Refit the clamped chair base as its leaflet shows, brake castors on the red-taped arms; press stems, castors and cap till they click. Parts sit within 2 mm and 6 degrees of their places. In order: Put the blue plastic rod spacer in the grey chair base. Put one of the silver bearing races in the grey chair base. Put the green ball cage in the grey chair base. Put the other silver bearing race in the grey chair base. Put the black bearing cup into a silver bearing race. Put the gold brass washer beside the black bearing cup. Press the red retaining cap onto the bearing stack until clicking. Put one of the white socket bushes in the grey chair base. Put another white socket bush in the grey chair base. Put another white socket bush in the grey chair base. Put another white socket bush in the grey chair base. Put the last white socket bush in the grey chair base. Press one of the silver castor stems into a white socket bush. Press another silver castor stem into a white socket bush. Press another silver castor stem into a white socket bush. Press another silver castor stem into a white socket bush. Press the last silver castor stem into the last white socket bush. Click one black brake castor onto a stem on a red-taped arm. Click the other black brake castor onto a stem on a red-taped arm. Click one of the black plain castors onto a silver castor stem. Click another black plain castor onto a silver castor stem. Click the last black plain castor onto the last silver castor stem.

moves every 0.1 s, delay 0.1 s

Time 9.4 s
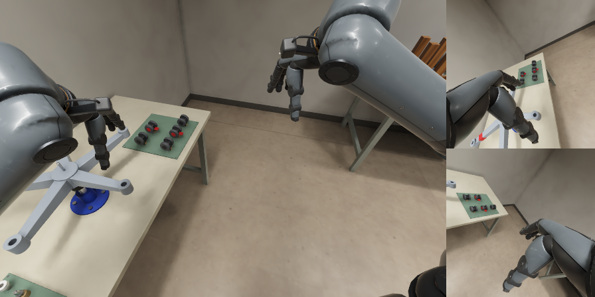C546 R534562351499600500483500599096t517487622i529606623m506607625r482607621e609562292 L437575328500600499518499402096t517513622i529394623m506393625r482393621e386583259 E490546

L499500499 B500500443
B500500449
B500500453
R499499500 B500500459
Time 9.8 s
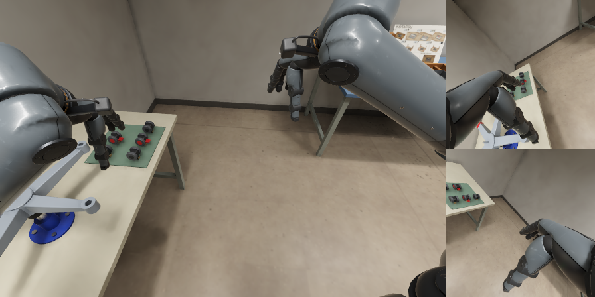C546 R534562351499600500483500599096t517487622i529606623m506607625r482607621e609562292 L437575328500600499518499402096t517513622i529394623m506393625r482393621e385583259 E490546

B500500465
R499500500 B500500471
B500500478
L499499499 B500500484
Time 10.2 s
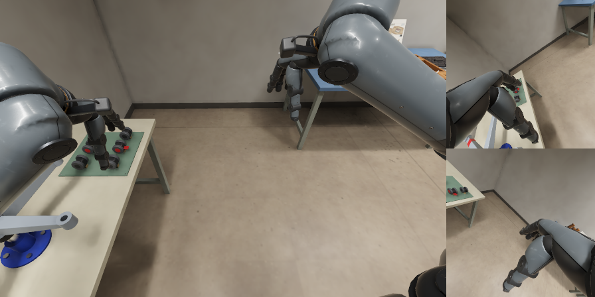C546 R534562351499600500483500599096t517487622i529606623m506607625r482607621e608562292 L437575328500600499518499402096t517513622i529394623m506393625r482393621e385583259 E490546

R498500500 L498499499 B500500490
hold
hold
B500500500
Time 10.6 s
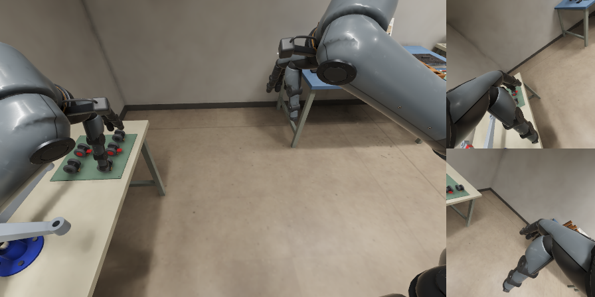C546 R533562351499600500483500599096t517487622i529606623m506607625r482607621e608562292 L436575328500600499518499402096t517513622i529394623m506393625r482393621e385583259 E490546

B503500500
B511500500
B521500501
B531500502
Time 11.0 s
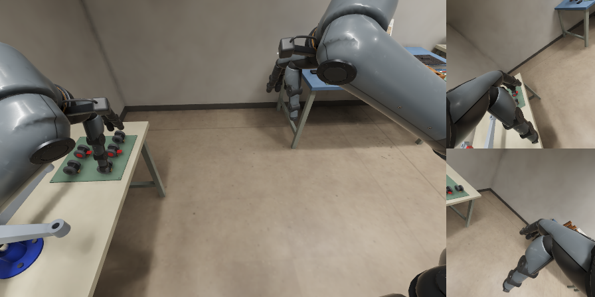C545 R533561352499600501483499599096t517487622i529606623m506607625r482607621e608562294 L436574328500600500518500402096t517513622i529394623m506393625r482393621e385583261 E490546

B541500503
B549500503
B556500503
B561500503
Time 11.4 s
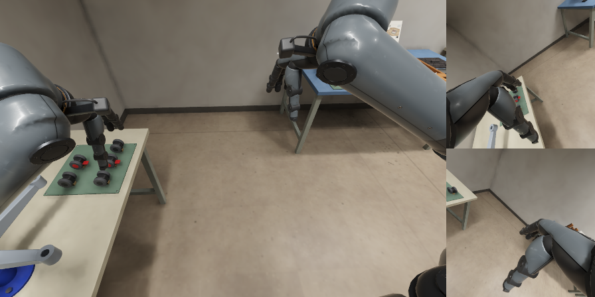C546 R533562351499600500483500599096t517487622i529606623m506607625r482607621e608562292 L436575328500600499518499402096t517513622i529394623m506393625r482393621e385583259 E490546

B565500504
B566500504
B567500504
B566500504
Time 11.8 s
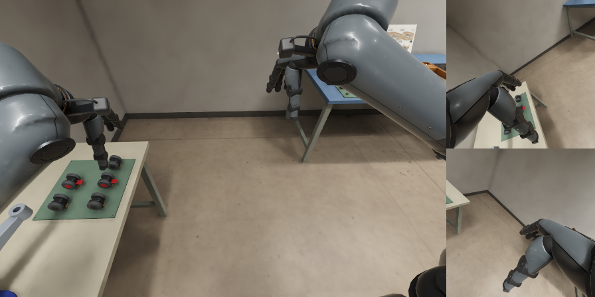C546 R533562351499600500483500599096t517487622i529606623m506607625r482607621e608561292 L436575327500600499518499402096t517513622i529394623m506393625r482393621e385583259 E490546

B562500504
B557500503
B551500502
B543500502
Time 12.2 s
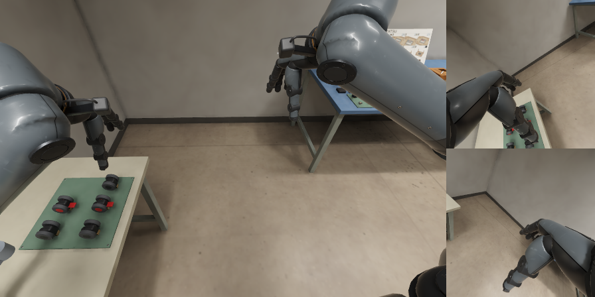C546 R533562351499600500483500599096t517487622i529606623m506607625r482607621e608561291 L436575327500600499518499402096t517513622i529394623m506393625r482393621e386583258 E490546

B535500502
B525500501
B514500500
B504500501
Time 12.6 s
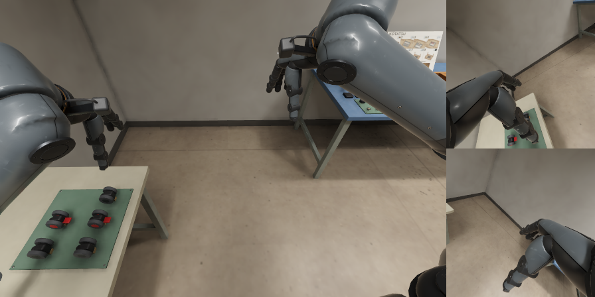C546 R533562351499600500483500599096t517487622i529606623m506607625r482607621e609561291 L436575327500600499518499402096t517513622i529394623m506393625r482393621e386583258 E490546

B500500504
B499500510
B500500518
B500500525
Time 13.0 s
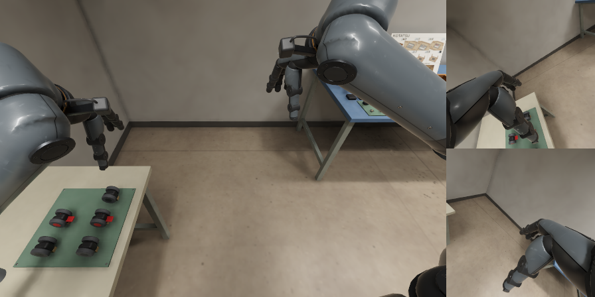C546 R533562351499600500483500599096t517487622i529606623m506607625r482607621e608562293 L436575328500600499518499402096t517513622i529394623m506393625r482393621e385583260 E490546

R498501502 L498501501 B500500532
B500500537
R499499498 B500500543
B500500549
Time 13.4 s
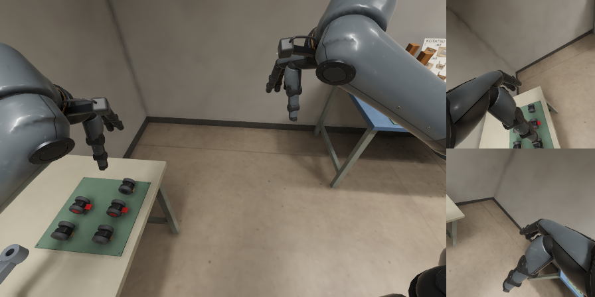C546 R533562352499600500483500599096t517487622i529606623m506607625r482607621e608562292 L436575327500600499518499402096t517513622i529394623m506393625r482393621e385583259 E490546

L499500500 B500500554
B500500559
B500500563
R499499499 B500500567
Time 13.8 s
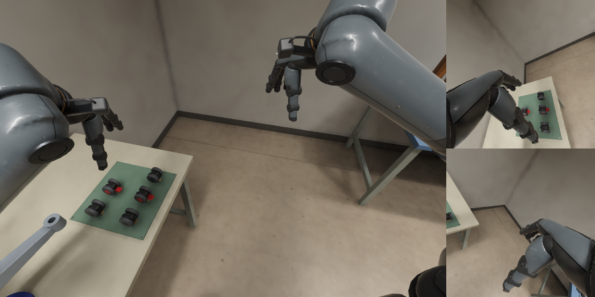C546 R533562351499600500483500599096t517487622i529606623m506607625r482607621e608562292 L436575327500600499518499402096t517513622i529394623m506393625r482393621e385583259 E490546

B500500571
B500500575
B500500579
R499500500 B500500581
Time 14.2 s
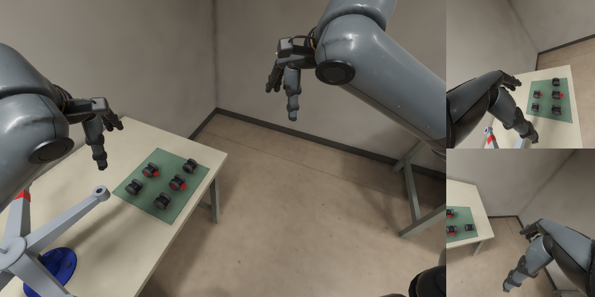C546 R533562351499600500483500599096t517487622i529606623m506607625r482607621e608561292 L436575327500600499518499402096t517513622i529394623m506393625r482393621e385583259 E490546

L499500499 B500500583
B500500584
B500500585
B500500586
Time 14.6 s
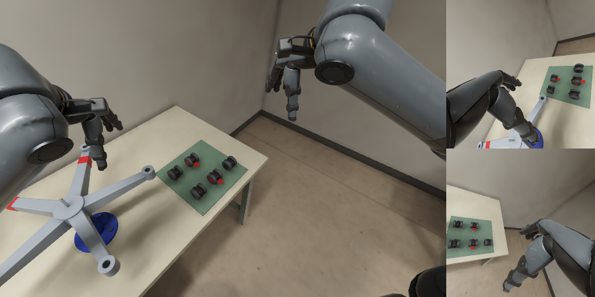C546 R533562351499600500483500599096t517487622i529606623m506607625r482607621e608561293 L436575327500600499518499402096t517513622i529394623m506393625r482393621e385583258 E490546

B500500586
B500500586
B500500584
B500500581
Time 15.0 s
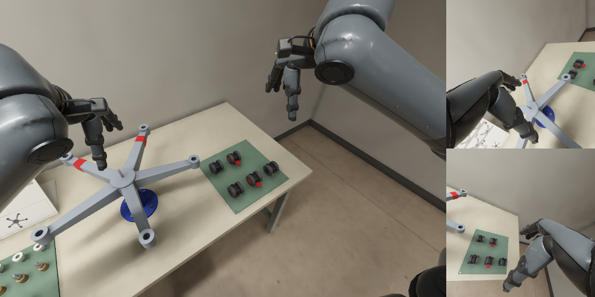C546 R533562351499600500483500599096t517487622i529606623m506607625r482607621e608561292 L436575327500600499518499402096t517513622i529394623m506393625r482393621e385583258 E490546

B501500579
B501500577
B500500574
B500500570
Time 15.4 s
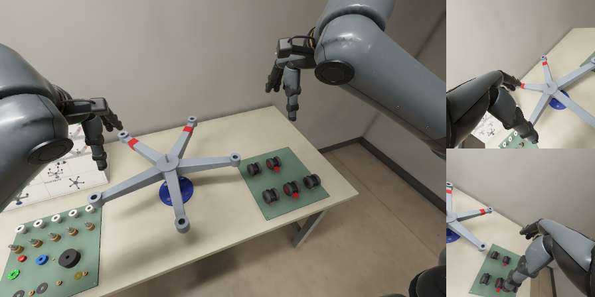C546 R533562351499600500483500599096t517487622i529606623m506607625r482607621e608561292 L436575327500600499518499402096t517513622i529394623m506393625r482393621e385583258 E490546

L501499499 B500500566
B500500561
R501500500 B500500556
B500500550
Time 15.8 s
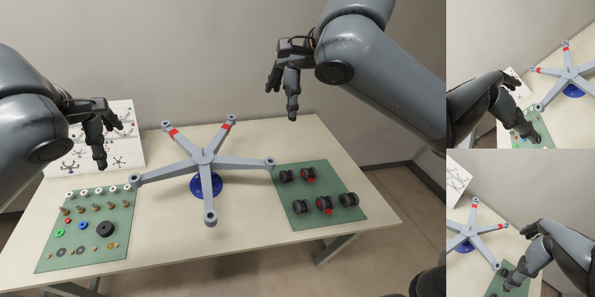C546 R533562352499600500483500599096t517487622i529606623m506607625r482607621e608561293 L436575327500600499518499402096t517513622i529394623m506393625r482393621e385583259 E490546

R501500500 B500500545
B500500540
R501500499 L501500500 B500500534
B500500527
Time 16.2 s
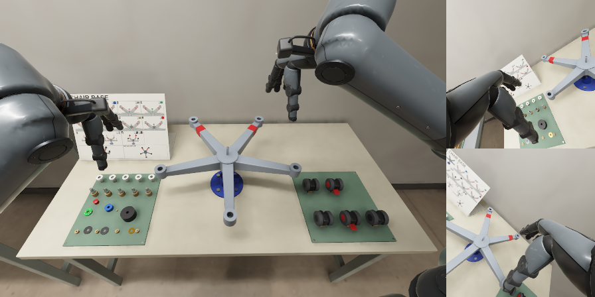C546 R533562351499600500483500599096t517487622i529606623m506607625r482607621e608562292 L436575327500600499518499402096t517513622i529394623m506393625r482393621e385583259 E490546

B500500521
R501499500 B500500514
R502499500 L501500500 B500500508
hold
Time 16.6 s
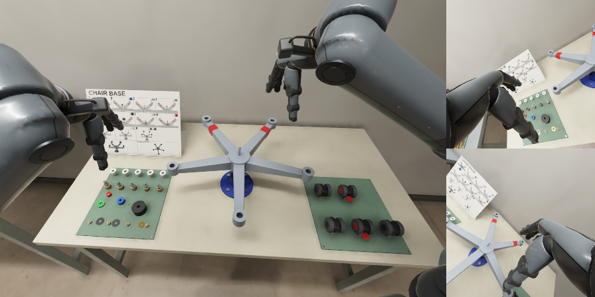C546 R533562351499600500483500599096t517487622i529606623m506607625r482607621e608561292 L436575327500600499518499402096t517513622i529394623m506393625r482393621e385583259 E490546

hold
hold
hold
Lm500512501r501507501
Lm500543489r503532498
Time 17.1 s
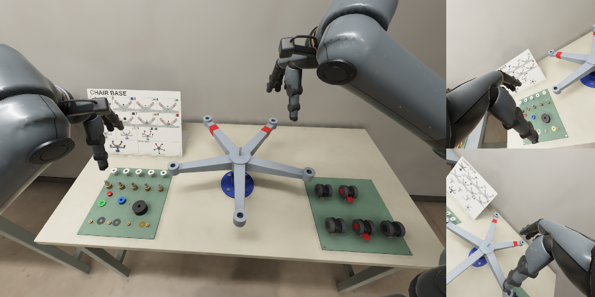C546 R533562351499600500483500599096t517487622i529606623m506607625r482607621e608561292 L436575327500600499518499402096t517513622i529394623m506393625r482393621e385583259 E490546

Li500501500m500559465r505561475
Lm500547455r504558450
Lm500523464r502535452
hold
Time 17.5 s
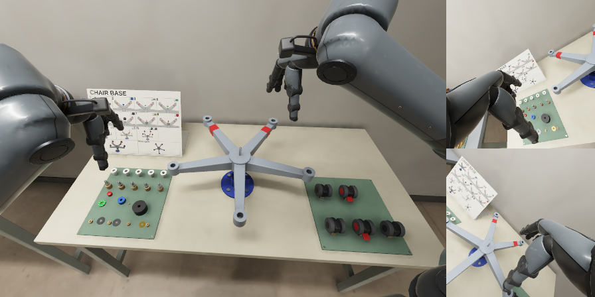C546 R533562351499600500483500599096t517487622i529606623m506607625r482607621e608562292 L436575327500600499518499402072t517513622i529395624m506453588r487458587e385583259 E490546

Lm500502493
Lm500500495r500500495
R502499500 L498502501t500495501i499510501r500499496e497498496
R509498501 L494506503500501500500t500490502i499515501e491493489
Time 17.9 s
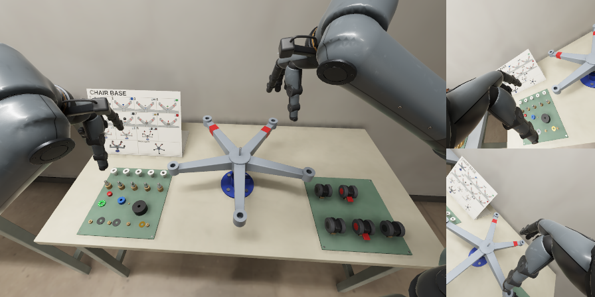C546 R533562351499600500483500599096t517487622i529606623m506607625r482607621e608561292 L436575327500600499518499402071t517513622i529395624m506456576r487461569e385583258 E490546

R519499503500501500500 L489513505500502500500t500489502i499516498e488494482
R529501505 L484523507500502500500t500488500i499513491e491502477
R538504506500504500500 L483528509500505500500t500489495i499513485
R545506507500509500500 L484527509501511500500t500490491i499511487
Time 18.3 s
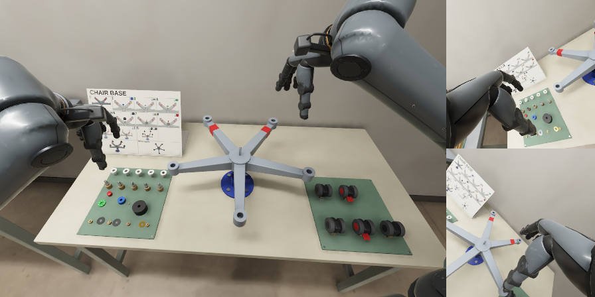C546 R541561353499600500484500599096t517487622i529606623m506607625r482607621e612562287 L432581330500600499515499401050t517501624i527414622m506456575r487460567e382582252 E490546

R549508508500512499500 L484528509501516500500t500489485i499509493e502517475
R550509508500513499500 L483531509500518500500t500489488i500503498e503517477
R550510509500513499500 L481535510500517500500t500492495
R551511509499512499500 L478540512501517500500t500496501i499507498m500500499r500500499
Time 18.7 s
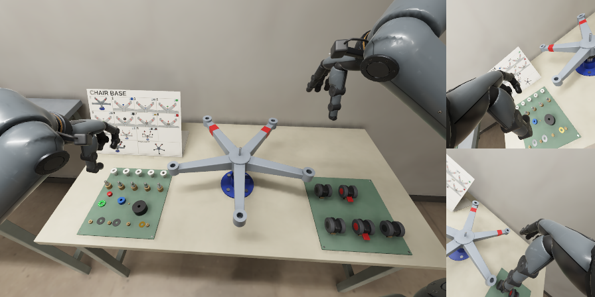C546 R565565357499600501502499600096t517487622i529606623m506607625r482607621e618567274 L424596334500600499490499400028t517485609i526426609m506456575r487460567e381589240 E490546

R552511509499511499500 L476543513501517500500t500502500i500501500m500501500r500500499
R552511509500511499500 L476546513500516500500t500500497r500500501
R551511509500512499500 L478545512500516500500t500500497m500500501r500500501
R551512509500514499500 L480543511501517500500t500498498
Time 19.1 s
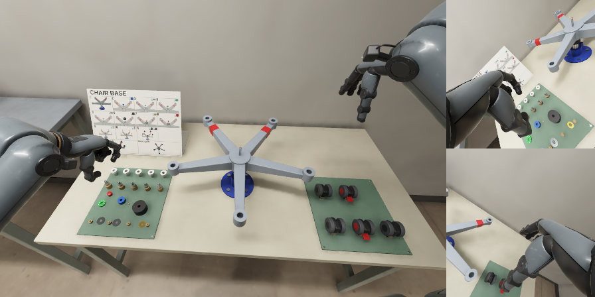C546 R587570360499600500519500598096t517487622i529606623m506607625r482607621e619571267 L414615340500600499466499406025t517484609i526427609m506457575r487460567e382591235 E490546

R550514509500514499500 L482540510501518500500t500498499i500502499
R548515508500512499500 L484538509501517500500t500491498i499509497m500500497r500500497
R545515508500509499500 L484539508501515501500t500498500i500501500m500500499r500500499
R541516507500506499500 L485544508500512501500i500497501m500500501
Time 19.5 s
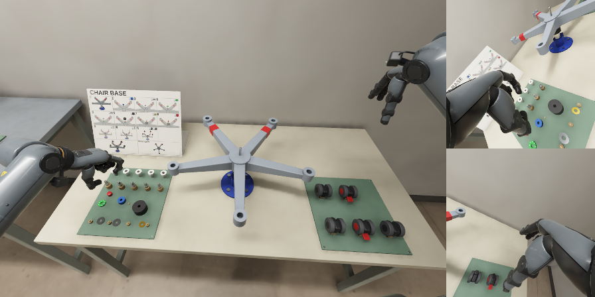C546 R609576364500600500537501593096t517487622i529606623m506607625r482607621e620573264 L406632344500600500443500418019t517479607i526432607m506456574r487460566e384593238 E490546

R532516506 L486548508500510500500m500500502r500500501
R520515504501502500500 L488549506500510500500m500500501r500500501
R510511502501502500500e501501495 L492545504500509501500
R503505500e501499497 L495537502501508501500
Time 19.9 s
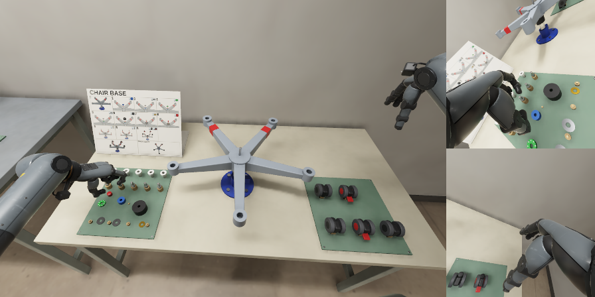C546 R621583366499600500541500591096t517487622i529606623m506607625r482607621e619575262 L400653347500600499430500428022t517480608i526427609m506456575r487460566e388596245 E490546

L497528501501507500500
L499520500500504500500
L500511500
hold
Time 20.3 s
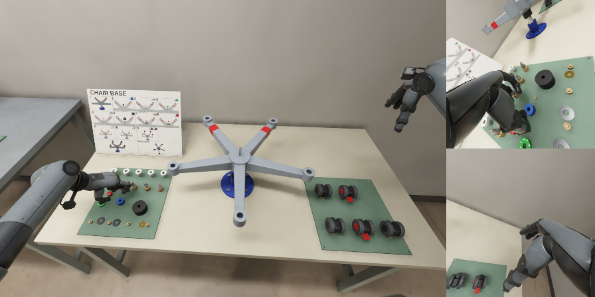C546 R622584366500600500542500591096t517487622i529606623m506607625r482607621e620575262 L399665348500600500425500434022t517480608i526427609m506456575r487460567e391598249 E490546

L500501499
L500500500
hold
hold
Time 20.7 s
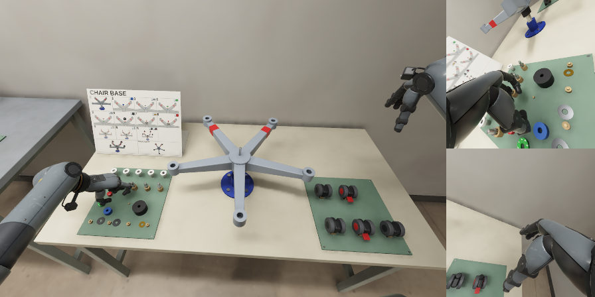C546 R622584366500600500542500591096t517487622i529606623m506607625r482607621e620575262 L399665348500600500425500434022t517480608i526427609m506456575r487460567e392598249 E490546

hold
L497496497500503500500
L494492494500507500500
L492494492500510500500
L489499490500513500500
